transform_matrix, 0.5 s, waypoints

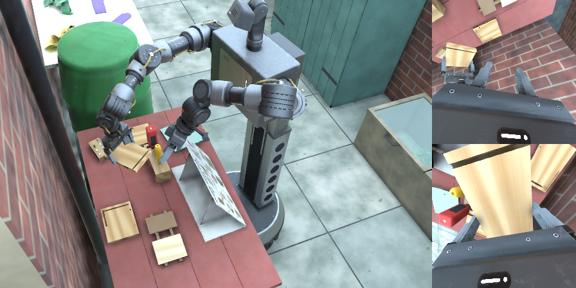R 630 -68 265, -13 5 -99, 90 42 -10, 109. L 564 191 466, 55 -9 -83, 62 71 33, 51. Base. Camera 962 1024 1576, -39 -53 -75, -83 56 4
right matrix: -0.412 0.902 -0.132 0.630 0.906 0.421 0.048 -0.068 0.099 -0.100 -0.990 0.265; gripper: 0.109
left matrix: -0.558 0.620 0.551 0.564 0.696 0.711 -0.095 0.191 -0.451 0.331 -0.829 0.466; gripper: 0.051
base: 0.000 0.000 0.000

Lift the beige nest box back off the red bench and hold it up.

right matrix: 0.304 0.937 -0.170 0.595 0.949 -0.283 0.137 -0.056 0.080 -0.204 -0.976 0.372; gripper: 0.070
left matrix: 0.234 0.662 0.712 0.538 0.860 0.200 -0.469 0.147 -0.453 0.722 -0.523 0.415
